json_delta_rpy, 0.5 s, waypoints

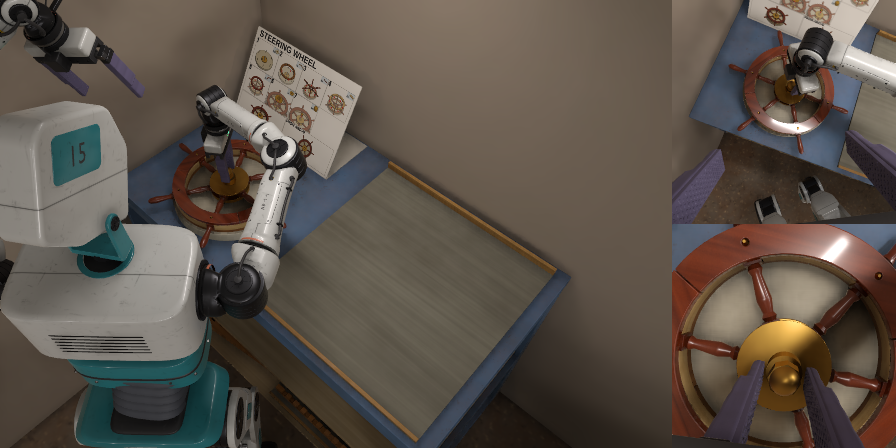R 578 -109 103, 0 0 -100, -99 12 0, 42. L 417 51 529, 27 -25 -93, -23 -95 19, 128. Base. Camera -511 -426 1311, 60 1 -80, 2 -100 0

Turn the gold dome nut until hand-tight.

{"right": {"position": {"x": -0.1, "y": 0.8, "z": -0.5}, "rotation": {"roll": 0.0, "pitch": 0.1, "yaw": 59.4}}, "left": {"position": {"x": 0.0, "y": 0.0, "z": -0.1}}}
